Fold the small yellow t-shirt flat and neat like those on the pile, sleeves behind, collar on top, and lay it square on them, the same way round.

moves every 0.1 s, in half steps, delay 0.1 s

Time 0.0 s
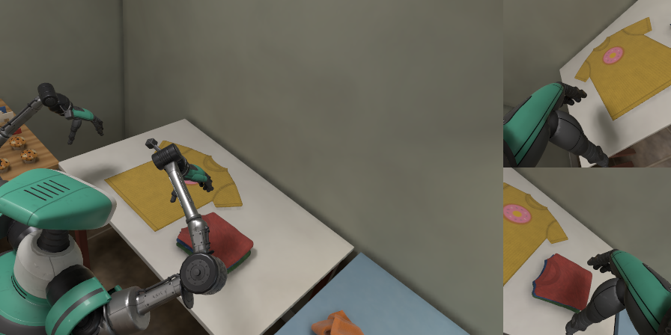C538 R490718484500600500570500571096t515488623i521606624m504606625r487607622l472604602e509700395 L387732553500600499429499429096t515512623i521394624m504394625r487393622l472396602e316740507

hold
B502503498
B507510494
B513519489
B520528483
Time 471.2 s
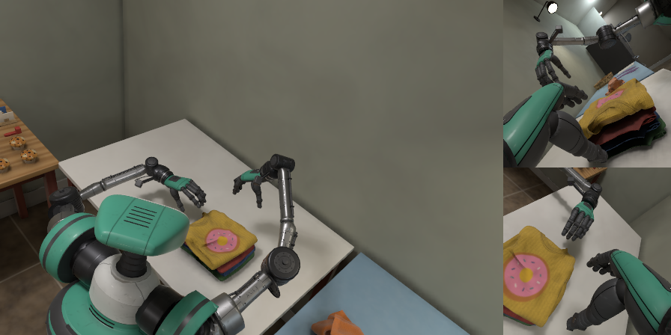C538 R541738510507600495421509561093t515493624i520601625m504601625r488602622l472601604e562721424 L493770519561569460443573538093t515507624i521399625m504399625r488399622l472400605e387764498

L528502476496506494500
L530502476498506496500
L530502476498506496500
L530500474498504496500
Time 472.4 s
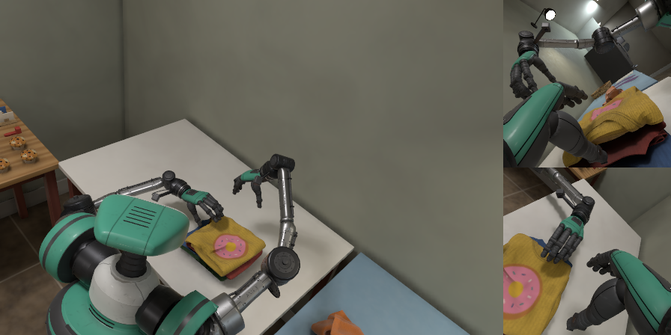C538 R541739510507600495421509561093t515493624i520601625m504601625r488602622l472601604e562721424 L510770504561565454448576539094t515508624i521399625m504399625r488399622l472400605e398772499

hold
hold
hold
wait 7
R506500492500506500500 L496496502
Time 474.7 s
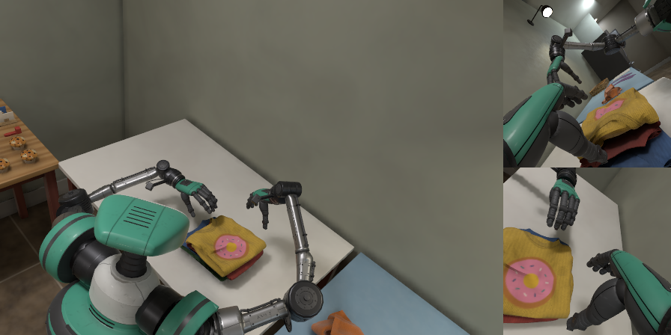C538 R551744494503600495453505588093t515493624i520601625m504601625r488602622l472601604e577725401 L502765509558569456445572542093t515507624i521399625m504399625r488399622l472400605e394767500

R518516468502528502500 L480486506504500506500
R518518468502528502500 L480486506506500506500
R516518470502530502500 L480488504506502508500
R514518468502532502500 L480488502504502508500
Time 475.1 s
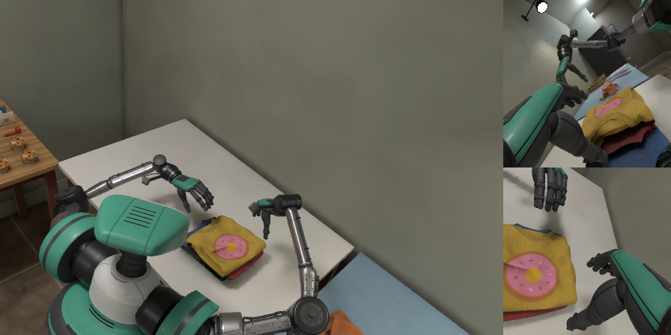C538 R555748487501600497472503596093t515493624i520601625m504601625r488602622l472601604e580727390 L498762511554573459442568545093t515507624i521399625m504399625r488399622l472400605e392764500

R514516468502534504500 L482488502504500506500
R514518466502534506500e506504450 L482488500506500506500
R514518464502534504500e504502450 L484490498506500508500
R512518464502536504500e502502454 L484492498504500508500
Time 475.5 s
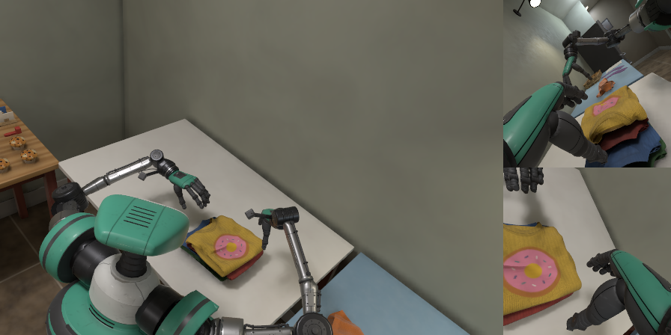C538 R558752480497600499497501600093t515493624i520601625m504601625r488602622l472601604e581728380 L494760511550578462438563547093t515507624i521399625m504399625r488399622l472400605e389761500

R512520466502536504500 L486492496504502506500
R510520468502536504500 L490492494504502506500
R510522468502534506500 L492494492506500508500
R508524470502534506500 L492496492506500508500
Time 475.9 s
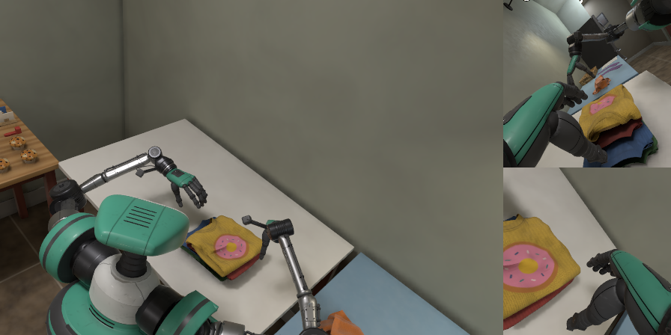C538 R560757473494600502524499597093t515493624i520601625m504601625r488602622l472601604e581730370 L491759511546581464436558550093t515507624i521399625m504399625r488399622l472400605e388759501

R506526472502534504500 L494494490506500508500e492482502
R504528476502534504500 L496494488506500508500
R502528478502534504500 L496496488506500508500
R500528482502532504500 L498498486506502508500
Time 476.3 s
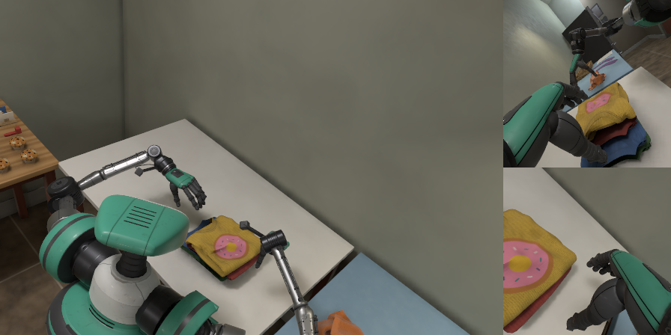C538 R561763468491599507547498588093t515493624i520601625m504601625r488602622l472601604e581732364 L489758509541586469432552552093t515507624i521399625m504399625r488399622l472400605e386756501

R500532488502530504500 L500496484506502508500
R498536492502522504500 L500496484506500508500
R496542494502512506500 L500498484506500508500
R494546496504504506500 L500496484504500508500
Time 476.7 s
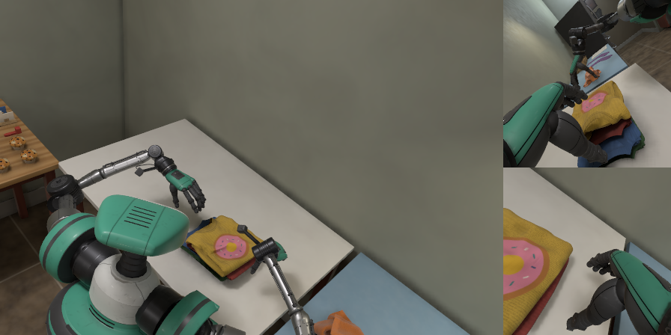C538 R560770466489599510563499577093t515493624i520601625m504601625r488602622l472601604e581734362 L489758506535589472430545555093t515507624i521399625m504399625r488399622l472400605e386754501

R494554498504502504500 L502496484504500506500
R492556500504500504500 L504498484504500506500
R492554502502500504500 L504498484504500506500
R494550502502500504500e500506496 L502498484504500506500
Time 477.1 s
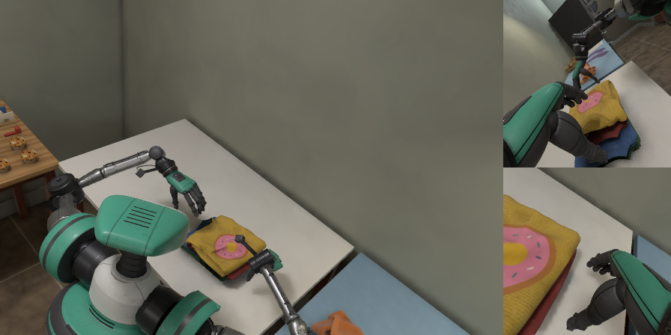C538 R559781466486598513564499577093t515493624i520601625m504601625r488602622l472601604e580737360 L489758502531592476428539557093t515507624i521399625m504399625r488399622l472400605e386753502

R496546502 L502498486504500504500
R496542502 L504498486504500504500
R496538502 L504500488504500504500
R498524502 L502500492
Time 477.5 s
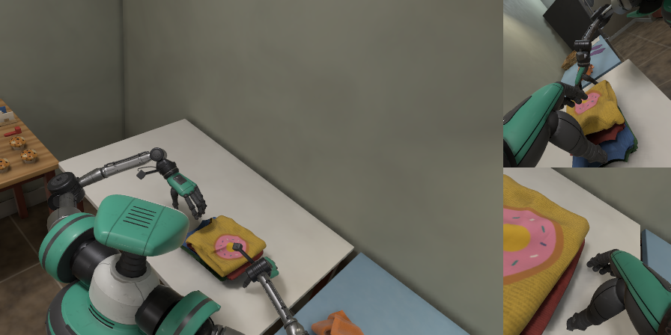C538 R558791466485598514564499577093t515493624i520601625m504601625r488602622l472601604e580739360 L490757499528594478426535558093t515507624i521399625m504399625r488399622l472400605e387752502

hold
hold
hold
R496498502
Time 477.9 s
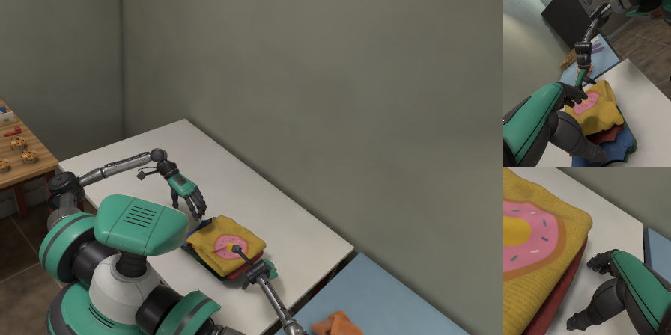C538 R558793466485598514564499576093t515493624i520601625m504601625r488602622l472601604e580740361 L490757499527594479426534558093t515507624i521399625m504399625r488399622l472400605e387751502

R492498506
R490498508
R492500506
R492500506 L500498500
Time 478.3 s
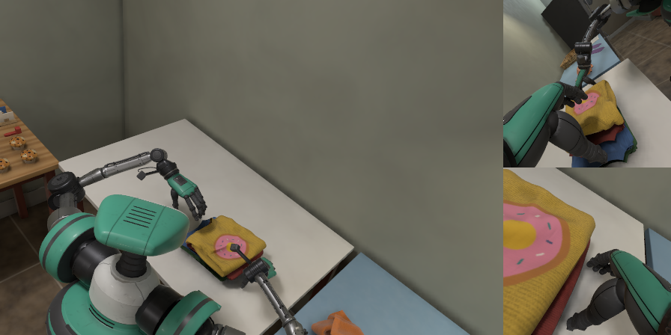C538 R556793468485598514564499576093t515493624i520601625m504601625r488602622l472601604e581740362 L490757499527594479426534558093t515507624i521399625m504399625r488399622l472400605e387751502

R492500506
R492498506
R492500504
R490500506
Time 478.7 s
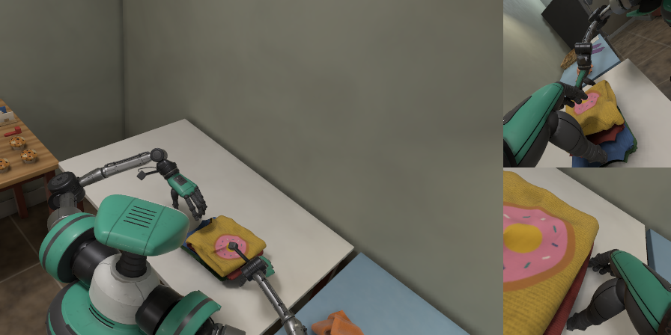C538 R555793469485598514564499576093t515493624i520601625m504601625r488602622l472601604e581740365 L490757499527594479426534558093t515507624i521399625m504399625r488399622l472400605e387751502

R490500506
R492498506
R492498506i501500500
R490498506
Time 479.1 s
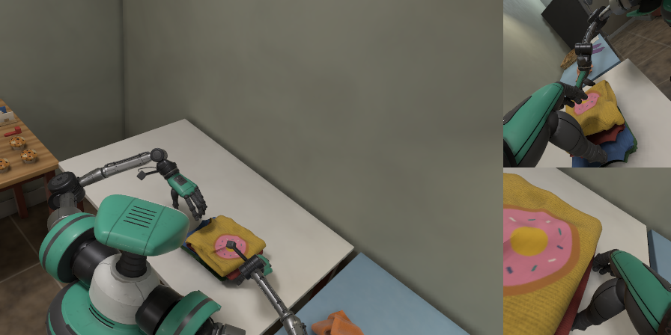C538 R553793470485598514564499576093t515493624i520602625m504601625r488602622l472601604e582740367 L490757499527594479426534558093t515507624i521399625m504399625r488399622l472400605e387751502

R490500506
R492500506i501499500
R492498506
R490498506
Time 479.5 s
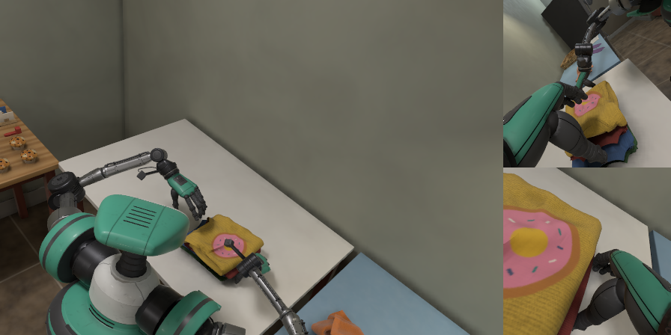C538 R551793472485598514565499576093t515493624i521601625m504601625r488602622l472601604e582740369 L490757499527594479426534558093t515507624i521399625m504399625r488399622l472400605e387751502

R490498506
R492500506
R492500506
R492498506e502494508
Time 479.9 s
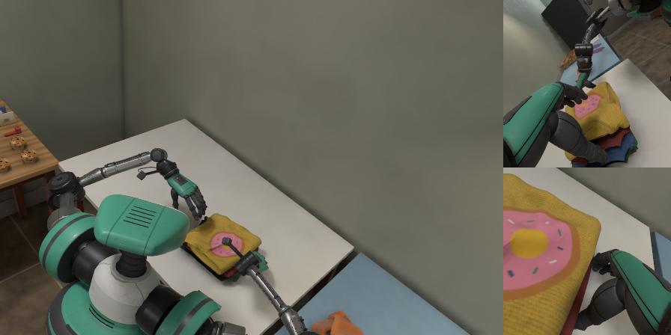C538 R549793473485598514565499576093t515493624i521601625m504601625r488602622l472601604e582741372 L490757499527594479426534558093t515507624i521399625m504399625r488399622l472400605e387751502

R492498506e502492508
R492500506
R490500506i499501500
R490500506
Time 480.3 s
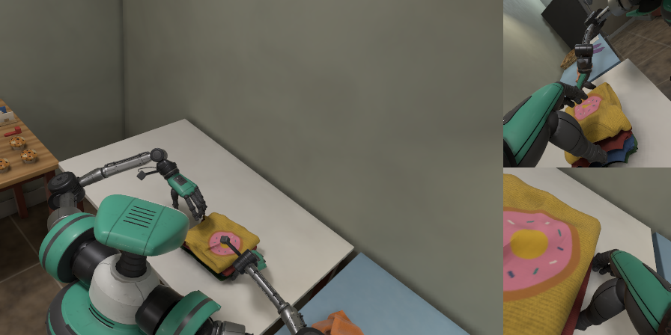C538 R548793474485598514564499576093t515493624i521601625m504601625r488602622l472601604e582740374 L490757499527594479426534558093t515507624i521399625m504399625r488399622l472400605e387751502

R492498506t500499500
R494498504i500499501
Ri500498501
Ri501498501
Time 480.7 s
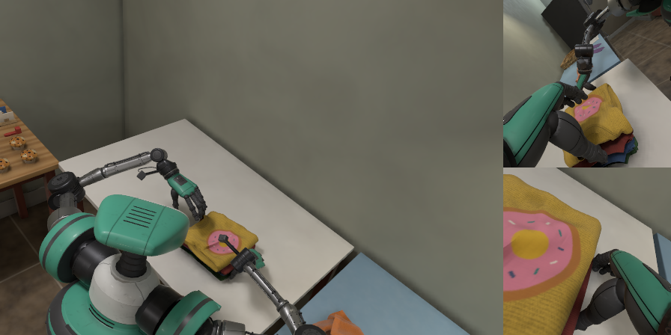C538 R546793476485598514564499576094t515492624i520602625m504601625r488602622l472601604e582740376 L490757499527594479426534558093t515507624i521399625m504399625r488399622l472400605e387751502

Ri501498501
hold
R496498500
R494498502
R494496504500500498500
R494496504498500498500
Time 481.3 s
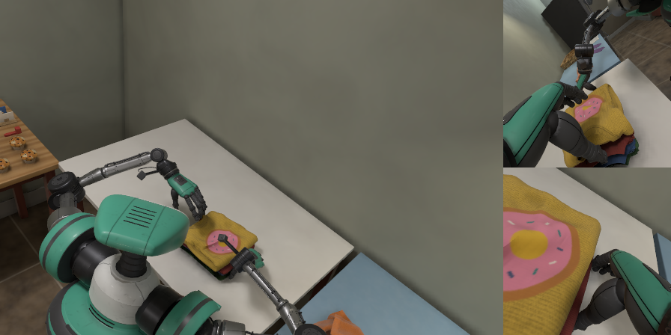C538 R546793476485598514564499576094t515492624i521600626m504601625r488602622l472601604e582740377 L490757499527594479426534558093t515507624i521399625m504399625r488399622l472400605e387751502

R494496504i501500500
R494498504500500498500
R494498504500500498500
R494498504498500498500
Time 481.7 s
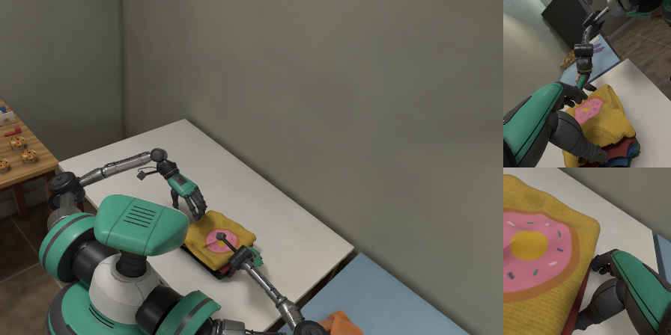C538 R545792477486598513565499576093t515492624i521600626m504601625r488602622l472601604e582740379 L490757499527594479426534558093t515507624i521399625m504399625r488399622l472400605e387751502

R496498504i500501499
R494500504
Rt500501500
Ri500501500
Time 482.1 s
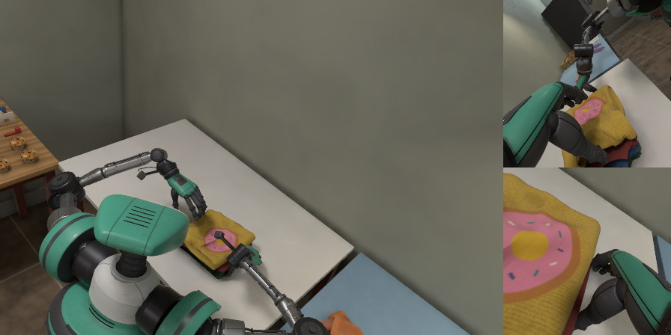C538 R544792478487598512565499576094t515492624i521600625m504601625r488602622l472601604e582740381 L490757499527594479426534558093t515507624i521399625m504399625r488399622l472400605e387751502

hold
hold
R508498494t500499500
R514498490 L500500498500500502500
R518498486 L500500496
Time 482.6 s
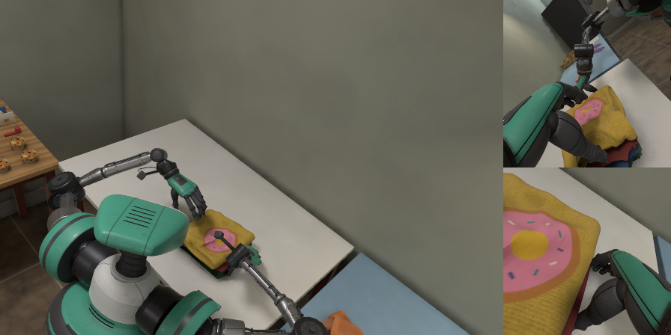C538 R544792477487598512565499576093t515493624i521601625m504601625r488602622l472601604e582740381 L490757499527594479426534558093t515507624i521399625m504399625r488399622l472400605e387751502

R518498486 L500498496
R516496488 L500498496
R512496490 L500500496
R508492492498500498500 L500500496502500502500
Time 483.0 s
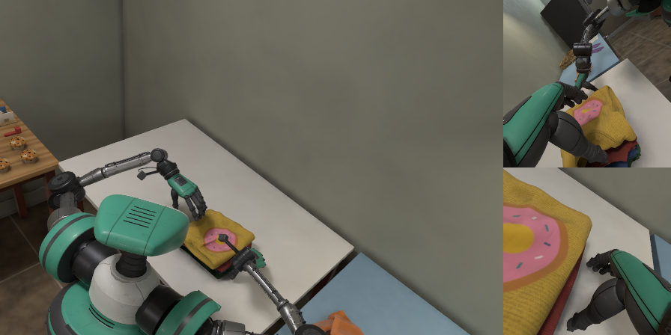C538 R548792474487598512565499576094t515492624i521601625m504601625r488602622l472601604e582740376 L490757498526594479426534558093t515507624i521399625m504399625r488399622l472400605e387751502

R506488496498500496500 L500500496
R504482498498500496500 L500500496
R502476498496500496500 L500500496500500502500
R502468498 L500500494
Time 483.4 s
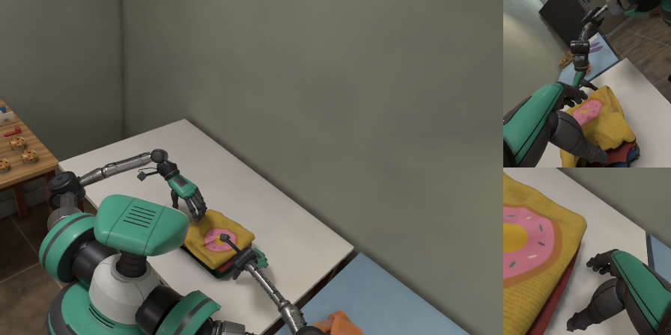C538 R549790473489599511565499576094t515492624i521601625m504601625r488602622l472601604e582739375 L490758497525595480426532558093t515507624i521399625m504399625r488399622l472400605e387751502

R502466498498500496500 L500500494502500502500
R502478498
hold
R500498500
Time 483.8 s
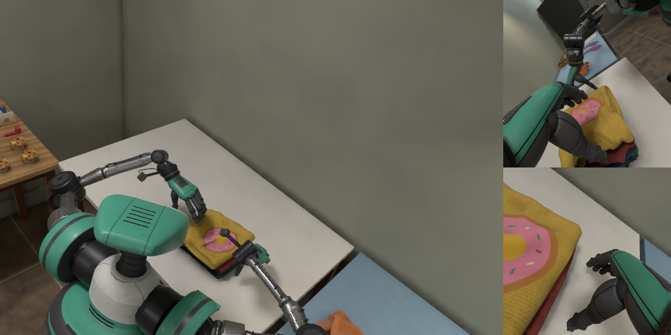C538 R549784473491599509565499576094t515492624i521601625m504601625r488602622l472601604e582737375 L490758497524595481425531559093t515507624i521399625m504399625r488399622l472400605e387751502

hold
R500496500t500504500i500497500m500496500r500497500l500484505 Lt500497500i500503500m500503500r500503500l500503501
R500480498498500498500t500509500i500491500m500491500r500492500l500478505e500486502 L500500498t500491500i500509500m500508500r500508500l500507503
R502464498t500512500i500488500m500487501r500488500l500484504e498480506 L500500496t500488500i500512500m500512500r500512500l500511504
R500458500496500496500t500512500i500489500m500487501r500488500l500492501e500480508 L500500494502500502500t500488500i500511500m500512500r500512500l500512502
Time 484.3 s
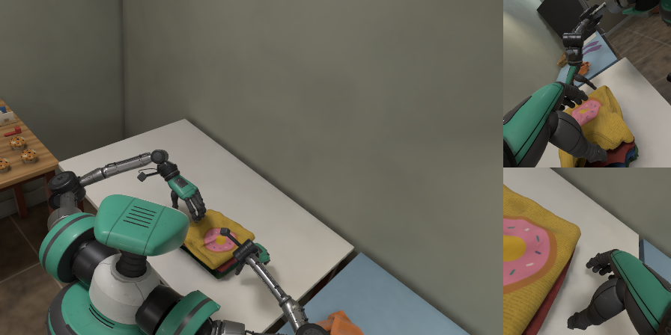C538 R550782473491599509565499576085t515497624i521597626m504596625r488598622l472586608e582736376 L490758497524595481425531559085t515503624i521404626m504403625r488402622l473406607e387751502

R500460502496498496500t500512500i500489500m500488500r500488500l500496500 L502500494t500488500i500512500m500512500r500512500l500511500
R498460506496486496500t500512500i500489500m500488500r500488500 L502500496t500488500i500512500m500512500r500512500l500508499
R496464508496474496500t500511500i500489500m500495500r500489500 L500502496t500489500i500511500m500511500r500511500l499502499
R494462518496468496500t500503500i500495500m500495500r500495500 L500502494502500502500t500492499i500504499m500502499r500505500l499501500
